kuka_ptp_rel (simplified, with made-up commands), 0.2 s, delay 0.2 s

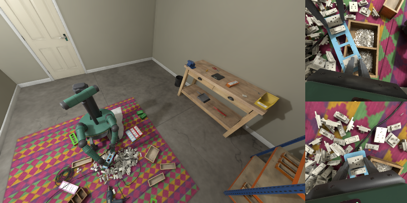R joints -6 77 19 67 -29 40 -105, 562 -43 71, -1 1 -100, -66 -75 0, 55. L joints 12 66 20 114 -36 -3 -45, 422 62 69, 8 -34 -94, -98 -22 0, 16. Torso joints 9. Base. Camera 1136 317 1864, -60 35 -72, 44 90 7

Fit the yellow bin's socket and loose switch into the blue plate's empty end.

R: PTP_REL {A1 -0.12, A2 0.84, A3 -0.04, A4 -0.78, A5 -0.03, A6 -0.02, A7 -0.12}
R: GRIP(45.5)
L: PTP_REL {A1 -0.24, A2 0.38, A3 -0.16, A4 -0.25, A5 0.04, A6 -0.14, A7 0.03}
